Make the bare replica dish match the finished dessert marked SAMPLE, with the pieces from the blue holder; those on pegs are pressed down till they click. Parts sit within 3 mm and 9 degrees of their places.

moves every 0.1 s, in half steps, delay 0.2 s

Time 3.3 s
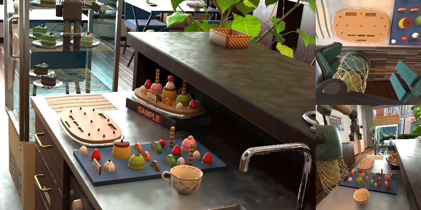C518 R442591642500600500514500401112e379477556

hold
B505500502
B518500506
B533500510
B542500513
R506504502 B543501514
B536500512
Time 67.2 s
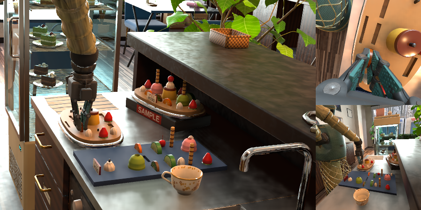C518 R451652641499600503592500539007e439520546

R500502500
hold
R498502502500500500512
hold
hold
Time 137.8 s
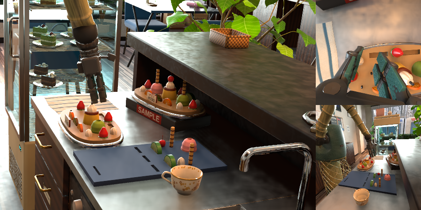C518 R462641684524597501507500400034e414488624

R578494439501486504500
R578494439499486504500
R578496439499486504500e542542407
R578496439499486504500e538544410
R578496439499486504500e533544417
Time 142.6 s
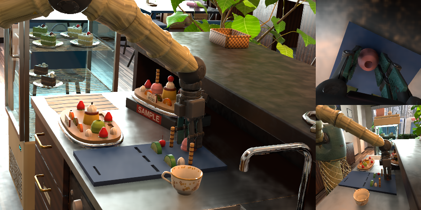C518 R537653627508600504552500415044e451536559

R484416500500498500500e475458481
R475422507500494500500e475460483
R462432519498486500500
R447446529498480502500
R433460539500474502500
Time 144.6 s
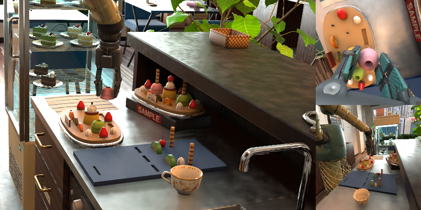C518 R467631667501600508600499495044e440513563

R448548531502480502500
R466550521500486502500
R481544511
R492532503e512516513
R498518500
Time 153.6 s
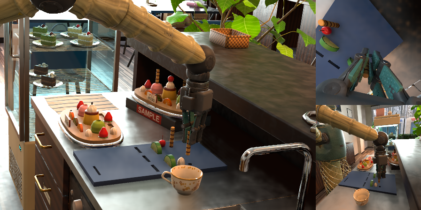C518 R534639605501600500578499437010e444533542

R418476548e477458497
R416486548e480462499
R416490550e482468502
R414492552e485470506
R414492550e485468510
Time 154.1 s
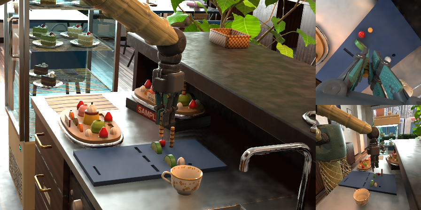C518 R514633617501600500578499437010e438523541

R414492550e486466514
R414492552e486468518
R412494552e487470522
R414494550e489472524
R418496548e491474525
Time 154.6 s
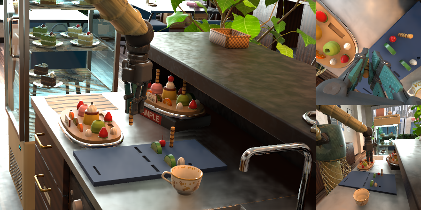C518 R491631631501600500578499437010e434513544

R422500547e492476529
R435506539e496482529
R449508529e499488524
R468512518
R485516510
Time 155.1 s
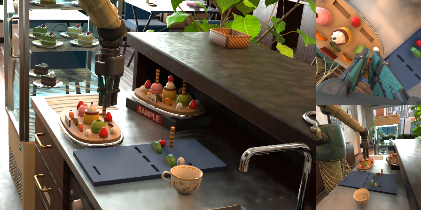C518 R470631643501600499578499437010e431505552

hold
hold
hold
hold
R500506502
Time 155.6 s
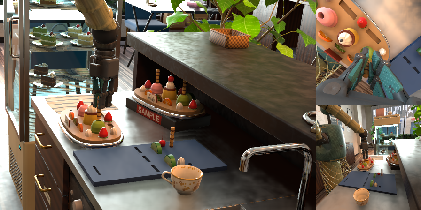C518 R467634644501600500578499437010e432505555

R500512502
R500514500
R500516500
R498518500
R498518500
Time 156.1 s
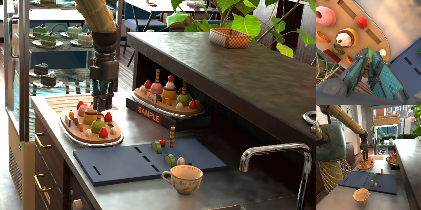C518 R467636645501600500578499437010e432506556

R500516500
R500514500e508510501
hold
hold
R500504500500500500512
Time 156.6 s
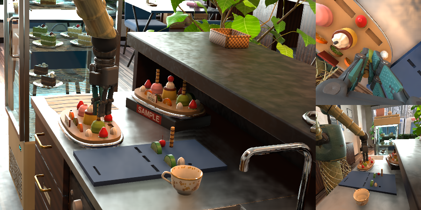C518 R467640645501600500578499437010e434507557

hold
hold
hold
hold
R498496502
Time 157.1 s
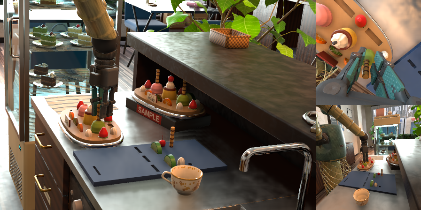C518 R467641644500600500578499437022e435508557

R500494502
R500484500
R500468500
R500450500
R504440497e476482475
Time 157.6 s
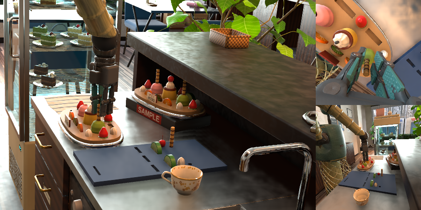C518 R467637645501600500578499437022e433506556

R517446490500502500500e482492470
R533460477
R555480462500504500500
R574494452500506500512
R582508446498506500500e512532470
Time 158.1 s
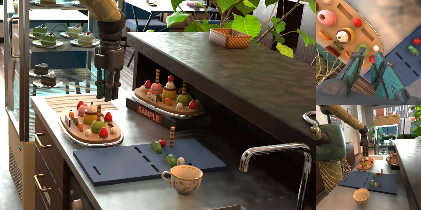C518 R475625640501600500577499436022e429504548

R583518444498506500500
R585524442500506500500
R585526444500508498500
R581530444500508498500e522540485
R582530446500506498500e522542487
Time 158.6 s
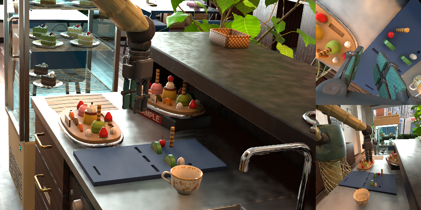C518 R498630624500600500572500431034e433514542

R583532444500506498500e523542493
R582532446500506498500e524544497
R580534449500506498500e524544499
R576538449500506498500e527546502
R567540457498506498500e525544507
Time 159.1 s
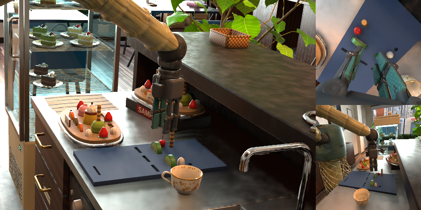C518 R518637610500600500569500427034e438524539

R554542466e523540509
R532536482500502498500
R513528492
R504514499
R500504502
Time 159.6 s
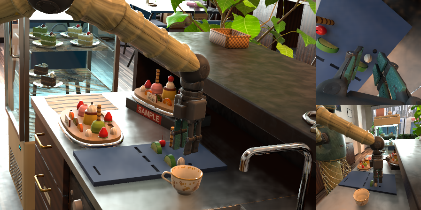C518 R533648600499600500566500425034e444535540

hold
hold
R500512500
R500524500
R498530502
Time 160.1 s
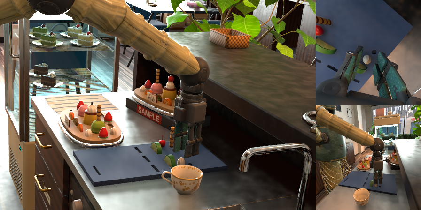C518 R533650600500600500566500425034e445537541

R498526502
R500516500
R500508500
hold
R498502500
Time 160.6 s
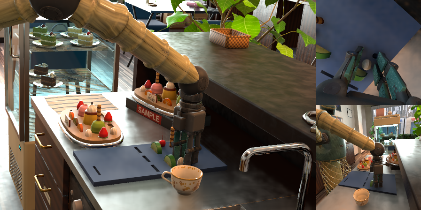C518 R533656600500600500566500425034e447539542

R500500500500500500476
hold
hold
hold
hold
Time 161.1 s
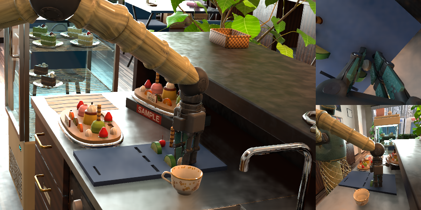C518 R533657600500600500566500425021e447539542

R498498502
R498494502
R498482502
R496468503e491486493
R493448507500496500500e486478490
R486434512500492500500e483468490
R473432524500488500500e479460493
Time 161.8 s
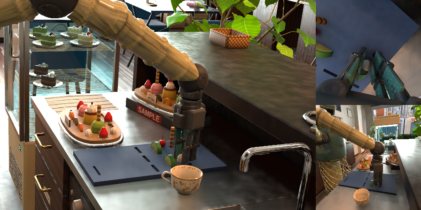C518 R532652601500600500566500425021e445536541

R462436533498484500500e479460495
R449444543498478502500
R440454551500472502500
R431464558500468502500
R426472565500466502500e486476502
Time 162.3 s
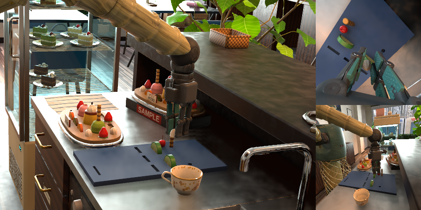C518 R522635609501600499577499437021e439525539

R422482567500466502500e491482505
R422488565500466500500e493482509
R422492565500464500500
R422496567500464502500
R423496569500464502500e503490524
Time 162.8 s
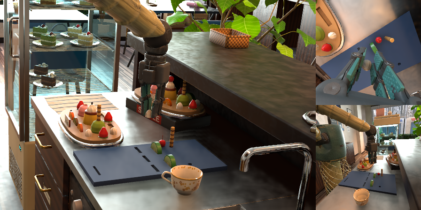C518 R504629625501600499592499462021e436519541

R422498567500464502500
R424498565502466502500
R424498565502466502500e506492529
R422500567500464500500e509494533
R422504565500464500500
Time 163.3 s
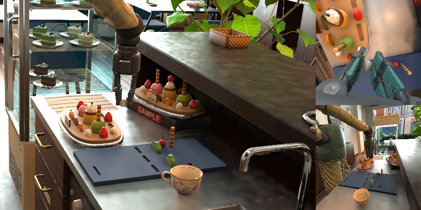C518 R483629643501600499600499495021e436515548

R422504565500464502500
R422506567500464502500e512496547
R424512567500466502500e515502552
R424516565502466502500e514502557
R424522563502466500500e514504559
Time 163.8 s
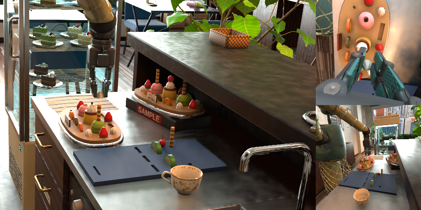C518 R461629661501600499596500530021e439513560

R428528560502466500500e517510564
R437536555500470502500e517514564
R450542545500476502500e518520558
R462548531502484500500e517524550
R474550520502490500500e516522540
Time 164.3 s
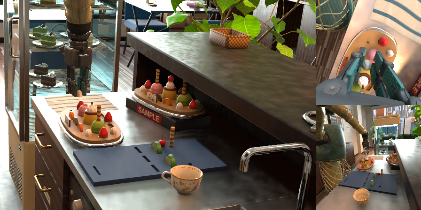C518 R441637678501600499581500558021e443514578

R485544510500494500500e514522528
R495532505
R498518502
hold
hold
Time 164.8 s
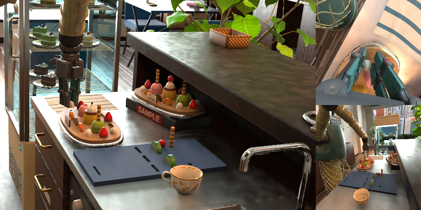C518 R435649684501600499575500566021e447520588

hold
hold
hold
R500500498
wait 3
R500504500
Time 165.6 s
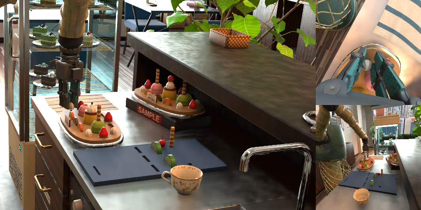C518 R435649684501600499576500566021e447520589

R502508500
R502512502
R500514502
R498516500
R500516500
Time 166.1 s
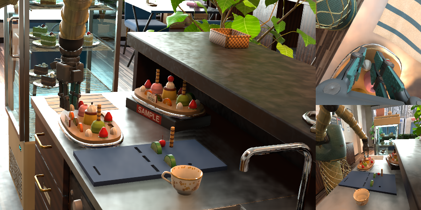C518 R435651684501600499576500566021e447521589

R500514500
R500518500
R500520500
R500518500
R500508500
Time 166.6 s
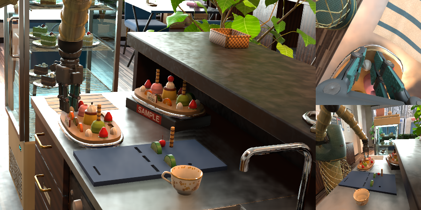C518 R435653684502600499576500566021e447521592

R500498498e504508485
R500496498e504506485
Re501502492
R500496500
hold
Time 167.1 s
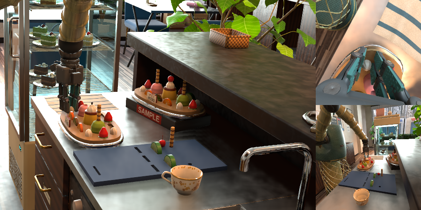C518 R435653684501600499575500566021e448522590

R500496500500500500510
R500496500500500500509
hold
hold
hold
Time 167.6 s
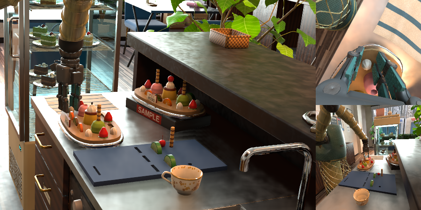C518 R435652684501600499575500566030e448522590

hold
R500496500
R500482500
R502468498
R507452493
R514442488e486476459
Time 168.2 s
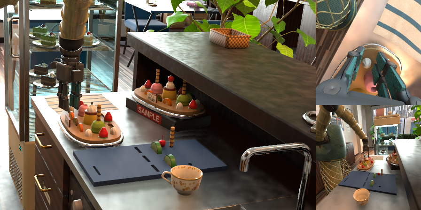C518 R435649683501600499576500566030e447520588

R525442478500502500500e488482445
R536446469500504500489
R549458459500506500500
R560466451500508500500
R569478442500508500500e493508430
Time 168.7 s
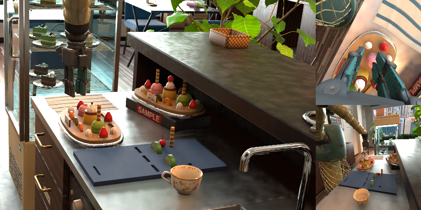C518 R444634676501600500577500563019e443514574

R574486437500508500500e496518428
R578496435498508500500
R578500435498508500500
R576506437500508500500e495520448
R576510435500510498500e497524450
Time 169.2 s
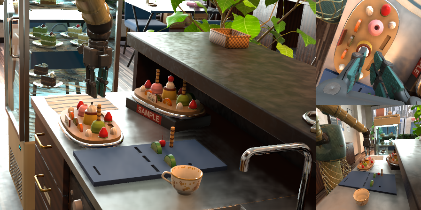C518 R464631659500600500582500557019e441518555

R578512435498510498500e500528456
R578514437498508498500
R576516437500508498500
R574516437500508500500
R574518437500508500500e502528471
